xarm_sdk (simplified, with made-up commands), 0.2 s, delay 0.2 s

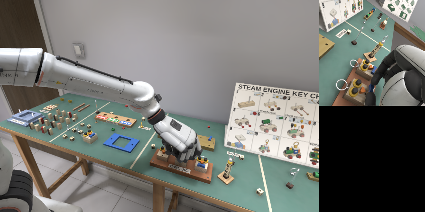R 370 -437 60, 5 -8 -100, -15 -99 7, 9, tips 24 46 153, 25 87 157, 9 64 89, -14 61 80, -31 59 72. Camera -124 -455 530, 87 19 -45, 23 -97 2
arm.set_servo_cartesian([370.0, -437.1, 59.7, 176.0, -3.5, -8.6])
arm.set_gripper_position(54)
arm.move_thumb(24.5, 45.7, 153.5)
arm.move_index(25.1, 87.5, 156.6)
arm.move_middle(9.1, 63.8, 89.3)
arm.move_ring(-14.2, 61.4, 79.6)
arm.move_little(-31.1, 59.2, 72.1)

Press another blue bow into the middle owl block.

arm.set_servo_cartesian([374.9, -433.9, 79.3, 175.2, -3.4, -8.5])
arm.set_gripper_position(0)
arm.move_thumb(24.1, 50.7, 152.0)
arm.move_index(26.4, 80.2, 153.1)
arm.move_middle(9.1, 63.0, 88.9)
arm.move_ring(-14.3, 61.8, 79.3)
arm.move_little(-30.5, 59.2, 72.1)
